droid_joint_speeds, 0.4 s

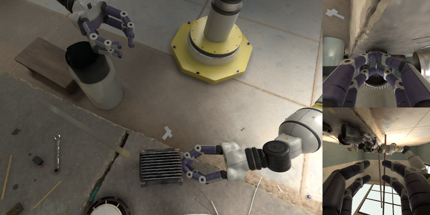R joints 103 56 -114 107 6 38 -24, 680 -112 536, 1 98 -18, -100 1 0, 39, tips 29 -33 235, 29 33 235, -29 33 235, -29 -33 234. L joints 21 41 -15 96 -93 42 38, 835 359 257, 61 -66 -43, 73 68 0, 0, tips 29 10 234, 29 -11 234, -29 -12 235, -29 12 235. Torso joints 177. Camera 985 324 1072, -32 -26 -91, -64 77 1

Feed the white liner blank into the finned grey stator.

[0.00, 0.00, 0.00, 0.00, 0.00, 0.00, 0.00, 0.80, 0.000, 0.000, 0.000, 0.000, 0.000, 0.000, 0.000, 0.000, 0.000, 0.000, 0.000, 0.000, 0.10, -0.14, -0.05, -0.13, 0.02, -0.04, -0.11, 1.00, 0.000, 0.000, 0.000, 0.000, 0.000, 0.000, 0.000, 0.000, 0.000, 0.000, 0.000, 0.000, 0.000]
